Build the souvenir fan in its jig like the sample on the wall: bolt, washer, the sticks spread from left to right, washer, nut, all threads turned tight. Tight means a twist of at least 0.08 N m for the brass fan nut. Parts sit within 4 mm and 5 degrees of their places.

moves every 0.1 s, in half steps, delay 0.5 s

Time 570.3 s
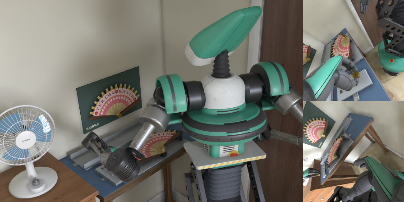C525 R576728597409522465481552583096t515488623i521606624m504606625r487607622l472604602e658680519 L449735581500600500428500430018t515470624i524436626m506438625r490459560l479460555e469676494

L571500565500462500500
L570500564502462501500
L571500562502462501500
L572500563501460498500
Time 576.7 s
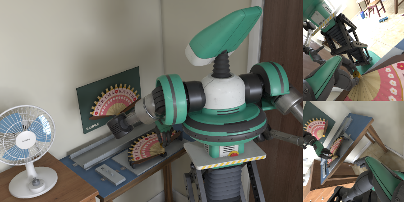C525 R576728597409522465481552583096t515488623i521606624m504606625r487607622l472604602e658680519 L505736624500600497446503584016t516468624i524435626m506439624r490457556l478458551e459680575

Lt500505500i500495500m500493500r500500501l501500501
Lt500505500i500497500r500500502l501501504
Lr500501506
Li500501499l500501502
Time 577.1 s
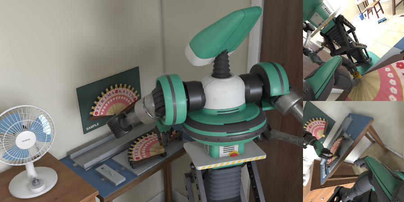C525 R576728597409522465481552583096t515488623i521606624m504606625r487607622l472604602e658680519 L505736624500600497446503584020t516470624i523433626m506438625r490458557l478459552e459680575

Lr500500503l500500502
Lm500499501r500500502
Lr500500502l500500502
hold
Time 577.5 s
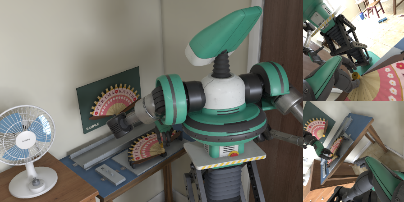C525 R576728597409522465481552583096t515488623i521606624m504606625r487607622l472604602e658680519 L505736624500600496445503584030t515475624i523429626m506431625r490459560l479460555e459680575

Lr500500502l500500502
L500500500500498500500r500501501
L502502501504488501500l501500501
L503502500508472503500
L503502500506442502500e470492454
L501502498503414500500
L497502500500398500500
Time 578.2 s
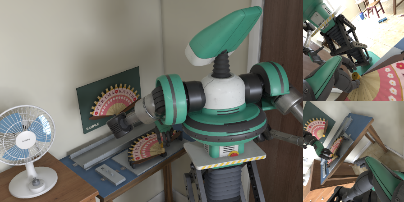C525 R576728597409522465481552583096t515488623i521606624m504606625r487607622l472604602e658680519 L505736624500600496445503584031t515476624i523430625m507430626r490459566l478460559e459680575

L497500500500396500500
L499500502502396501500
L500500500502394501500
L500502500501394498500
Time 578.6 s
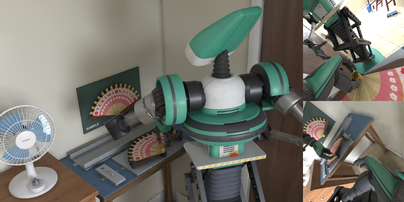C525 R576728597409522465481552583096t515488623i521606624m504606625r487607622l472604602e658680519 L505736624499600500423499564031t515476624i523430625m506430626r490460566l479460559e454679566

L500500500501396498500
L500500500501400498500e488476443
L500500500503402500500e509512442
L501502498502404501500
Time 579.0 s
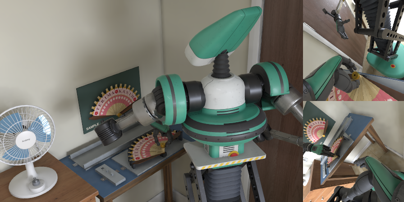C525 R576728597409522465481552583096t515488623i521606624m504606625r487607622l472604602e658680519 L505736624499600500400499496031t515476624i523430625m506430626r490460566l479460559e447675550

L500502500500402503500e545564451
L499500502502398501500
L497500500502394501500
L497500500500394503500
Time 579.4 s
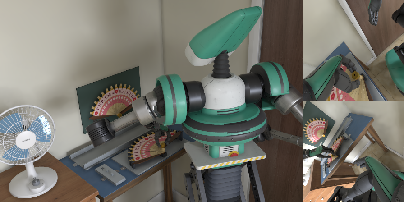C525 R576728597409522465481552583096t515488623i521606624m504606625r487607622l472604602e658680519 L505736624500600500428499431031t515476624i523430625m506430626r490460566l479460559e444671538

L497500500500394503500
L500500500499394502500
L501502498498394503500e621574540
L501502498498396503500
